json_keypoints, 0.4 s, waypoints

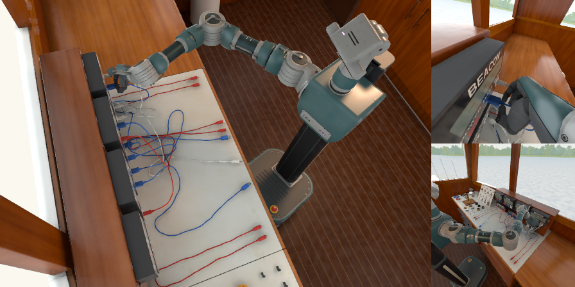R 557 -587 993, 42 -16 -89, -33 -94 1, 0, tips 17 34 107, 19 56 108, 6 43 74, -10 40 66, -22 39 59. Base. Camera 811 170 1985, -35 -30 -89, -76 65 8
{"arm": {"points": [506.5, -568.3, 1099.8, 560.6, -577.7, 992.5, 553.8, -596.6, 992.7], "thumb": [17.5, 34.3, 106.6], "index": [18.9, 55.6, 108.2], "middle": [6.5, 43.3, 74.4], "ring": [-9.6, 39.8, 66.3], "little": [-21.5, 38.8, 59.1]}, "base": [0.0, 0.0, 0.000]}

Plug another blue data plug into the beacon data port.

{"arm": {"points": [512.2, -566.0, 1099.4, 566.5, -577.4, 992.5, 559.2, -596.0, 992.7], "thumb": [18.3, 45.3, 101.1], "index": [21.0, 43.7, 101.7], "middle": [6.5, 43.3, 71.4], "ring": [-9.6, 39.8, 64.3], "little": [-20.5, 39.8, 57.1]}, "base": [-0.1, 0.0, -0.001]}
